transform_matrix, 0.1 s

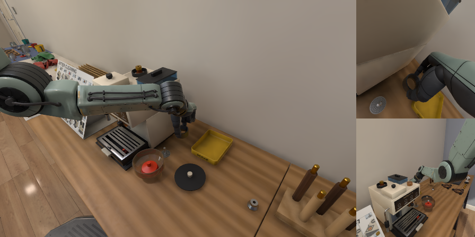R 571 -343 830, 2 1 -100, 99 16 2, 34, tips 20 18 149, 20 88 150, 8 54 77, -13 52 68. Camera 82 -630 1309, 68 42 -60, 49 -87 -6
matrix: -0.162 0.987 0.021 0.571 0.987 0.162 0.013 -0.343 0.009 0.023 -1.000 0.830; gripper: 0.034; thumb: 0.020 0.018 0.149; index: 0.020 0.088 0.150; middle: 0.008 0.054 0.077; ring: -0.013 0.052 0.068

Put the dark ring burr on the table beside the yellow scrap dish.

matrix: -0.171 0.985 0.028 0.570 0.985 0.171 0.003 -0.343 -0.002 0.028 -1.000 0.793; gripper: 0.020; thumb: 0.021 0.035 0.147; index: 0.022 0.073 0.147
